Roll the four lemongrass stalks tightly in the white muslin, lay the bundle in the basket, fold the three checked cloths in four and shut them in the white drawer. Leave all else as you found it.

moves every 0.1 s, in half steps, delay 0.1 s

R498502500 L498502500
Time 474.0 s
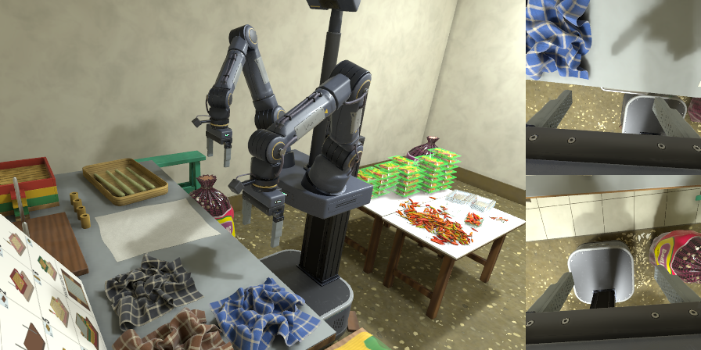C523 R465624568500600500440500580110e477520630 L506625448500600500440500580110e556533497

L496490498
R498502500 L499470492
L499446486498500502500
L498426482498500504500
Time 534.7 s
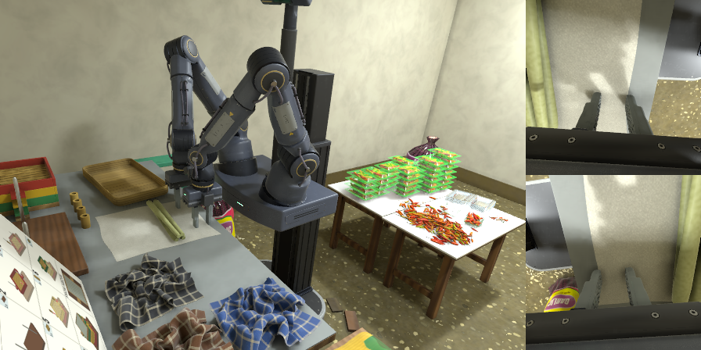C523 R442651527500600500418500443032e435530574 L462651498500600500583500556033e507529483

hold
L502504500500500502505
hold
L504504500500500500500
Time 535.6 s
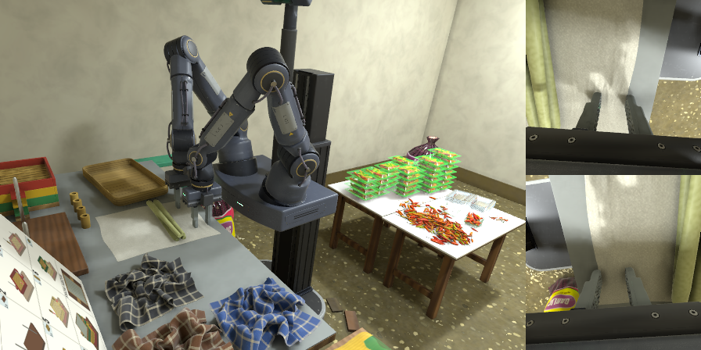C523 R441651527500600500418500443032e435530574 L461651498500600500583500557032e507529483

R491504491 L493504491
R495504493 L495504493
R496504496500500502495 L497504494500500500495
R498504496
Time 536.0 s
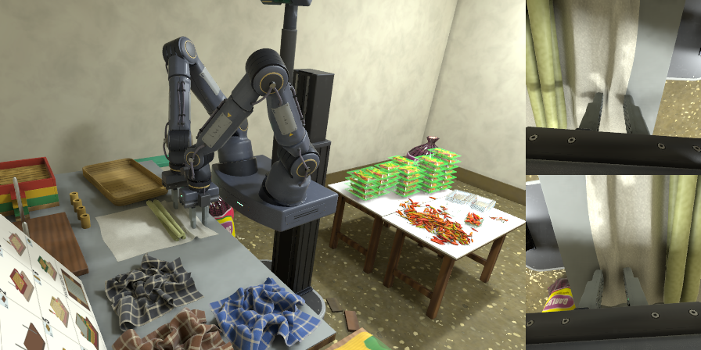C523 R439651525500600500418500443027e434531573 L460651497500600500583500556027e506530482

R500504498500500500495 L500504498500500502495
R502504498
R502504500500500500495 L502504500500500500495
hold
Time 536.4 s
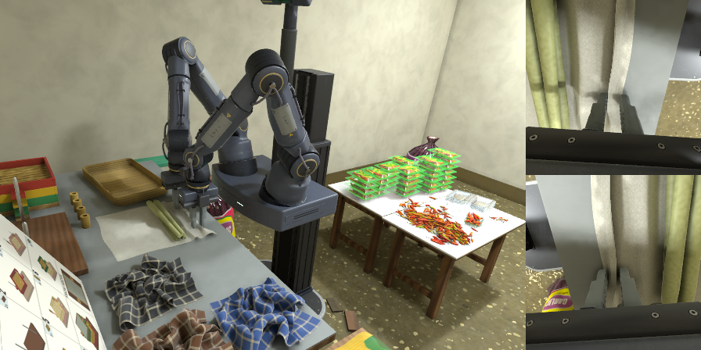C523 R439651525500600500418500443017e433531573 L459651496500600500583500556018e506530482

R502504500500500500497 L504504500500500500496
hold
R504504498500500502497 L504504500500500500497
hold
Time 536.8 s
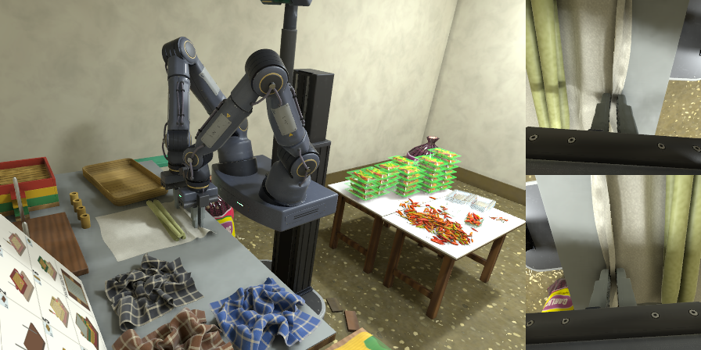C523 R439651525500600500418500443009e433531573 L459651496500600500583500556009e506530482

hold
R502504500
L504506500500500500497
R502496496 L502498498
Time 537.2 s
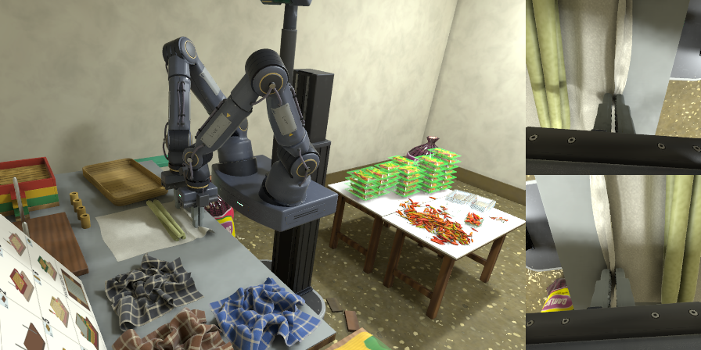C523 R439651525500600500418500443007e434531573 L459651496500600500583500556004e506530482

R501488494 L501492494
R499476490500500498500 L497482490502500500500
R495470489502500496500 L495472488502500498500
R493468489505500494500 L493468489504500496505
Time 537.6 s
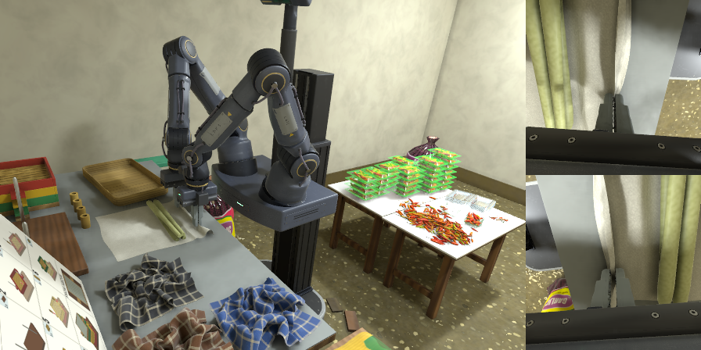C523 R438650524500600500418500443007e434530575 L458650495500600500583500556002e508529482

R491470489507500493500 L489470489505500492500
R487472489507500491500 L487472489507500489500
R485474489507500489500 L485474489509500489500
R483476488509500489500 L485476489509500489500
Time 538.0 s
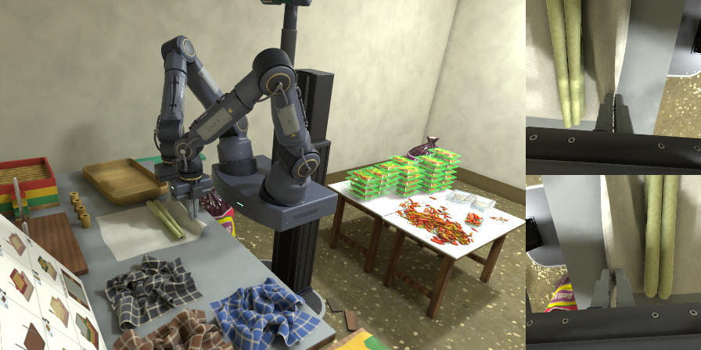C523 R436642521506600504418507443007e431531578 L456642493506600504582493557002e511529480

R483478486509500487500 L483478486507500487500
R481482484509500487500 L481482484507500487500
R480486482509500487500 L477486484509500487500
R478490482509500487500 L478490482509500487500
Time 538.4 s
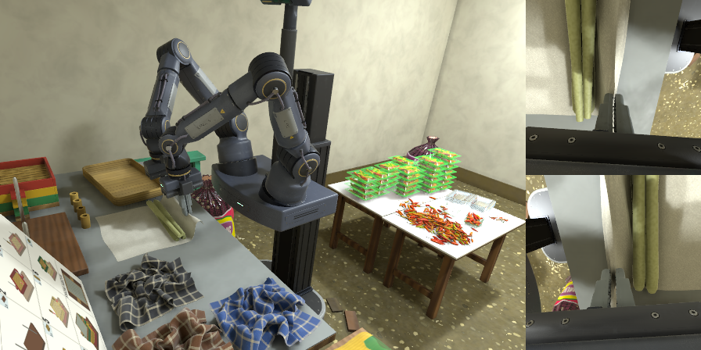C523 R431637519515598510419518444007e427534577 L451637490515598510581483556002e508532478

R478492482509500487500 L478492482509500487500
R477496484509500487500 L480496482509500487500
R479500484509500487500 L480500482509500487500
R479504484509500485500 L479504484511500485500
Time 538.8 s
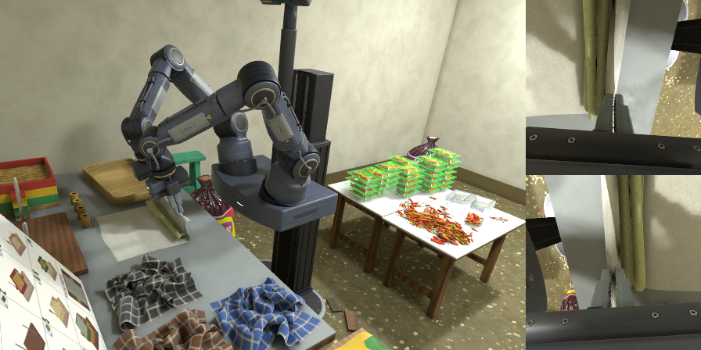C523 R426635515524596517421530446007e423539573 L446635486524596517579471554002e501537475

R481508484509500485500 L481508484511500485500
R481512486511500485500 L483512484509500485500
R483514486511500485500 L483516486509500485500
R485520489511500485500 L485520489509500485500
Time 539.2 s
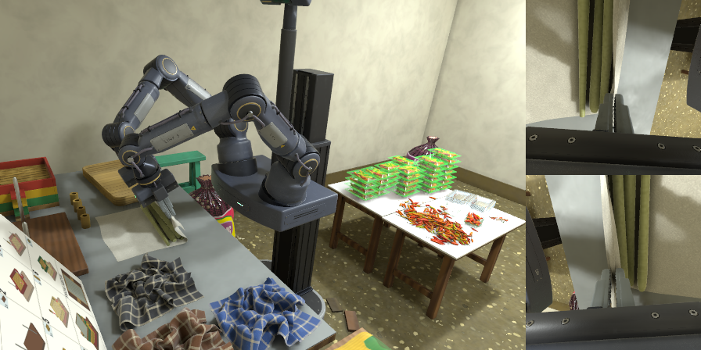C523 R421636512535591524426542448006e419547567 L441636483534591524575458551002e493545473

R489524491509500487500 L489524491509500485500
R493526491509500487500 L493526493509500487500
R495526493509502489500 L495526493509500489500
R496522496507500493505 L498522496507500491500
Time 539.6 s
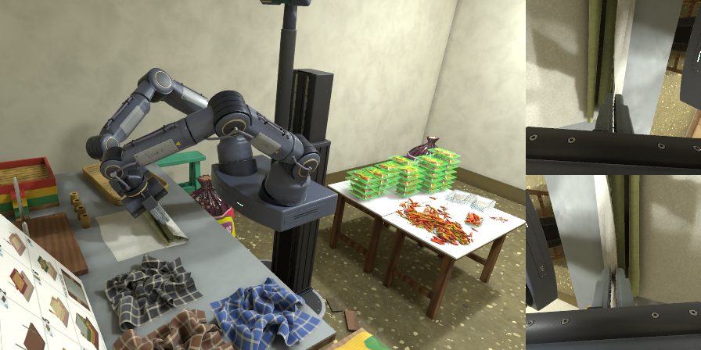C523 R418640509544584530431554452006e415558560 L438641481544584530570446548002e485555471

R498516500505500494500 L500516498505500494500
R502508500
hold
hold
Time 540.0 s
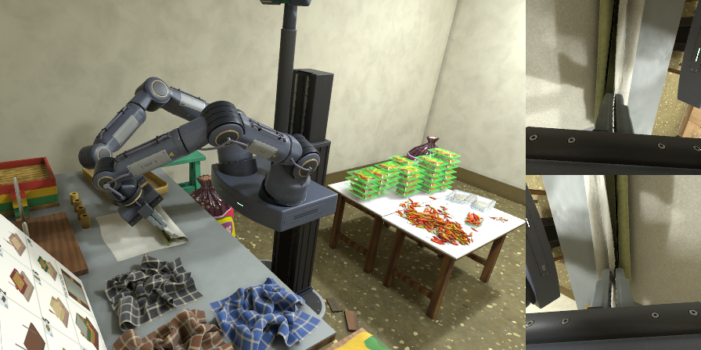C523 R417644509549581533433559455006e414563557 L437644480548581533567441546002e481561471

L504502500
hold
hold
R500502498500500498500 L500502498502500498500
R496504496502500496500 L496504496502500496500
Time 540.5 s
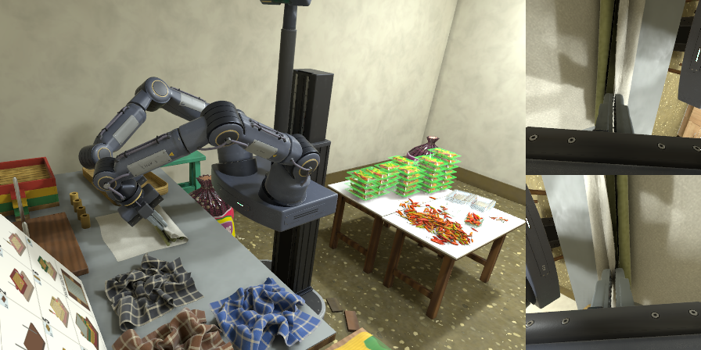C523 R417644509549581533433559454006e414563557 L437644480548581533567442546002e481561471

R493506493505500494500 L493506493505500492500
R491506493505500494500 L493506493505500492500
R491510491505500492500 L493510491505500492500
R493510493505500492500 L493510493505502492500
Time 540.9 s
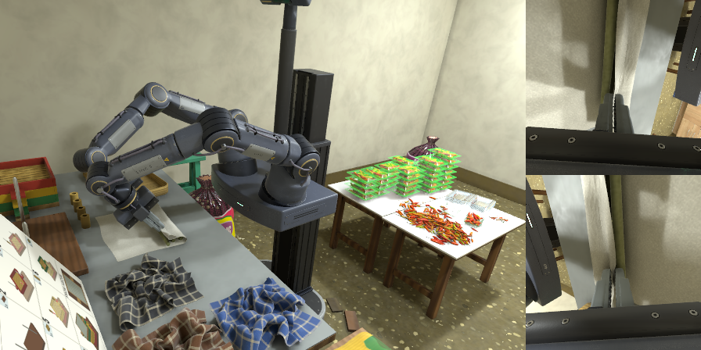C523 R415645507551578535435562456006e414568555 L435645479551578536564437544002e478566471

R496510496505500494500 L496510496505502494500
R498506498502500496500 L500506498502500496500
L504504498
hold
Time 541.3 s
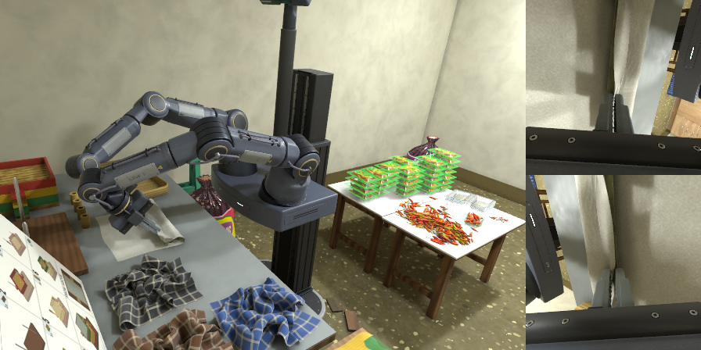C523 R413646506555575538438567458006e414574551 L433646478555575537562433542002e474572472

hold
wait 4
R504502502500500500511 L506502501500500500514
hold
hold
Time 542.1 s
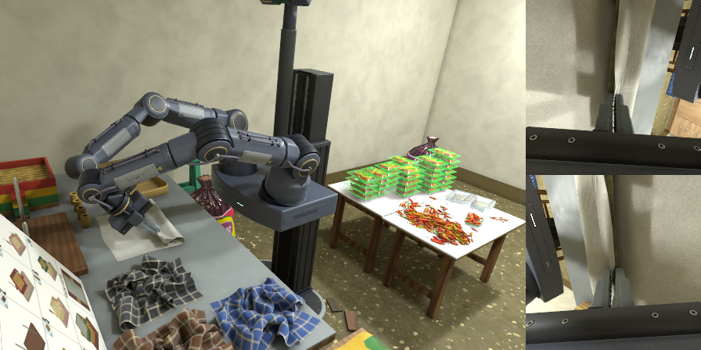C523 R413646506555574537439567458006e414574551 L433646477555574537561433542002e474572472

hold
hold
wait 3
R498498498497500506500 L498498498497500506500
R493494493495500510500 L493494493495500510500
